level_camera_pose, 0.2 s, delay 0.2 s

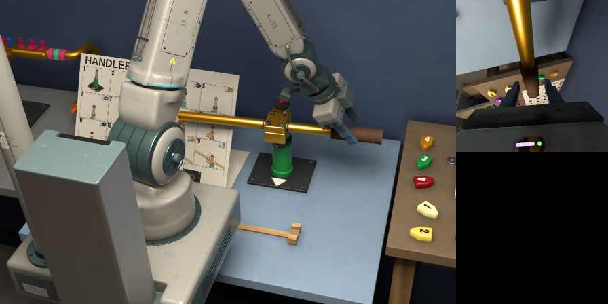R 219 871 1145, 54 84 9, 25 -26 93, 52. Base. Camera 1860, -4 63 78, 100 6 0
R555718536554584509525474593052 B500500500

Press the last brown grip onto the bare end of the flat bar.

R550708548534593513531476592055
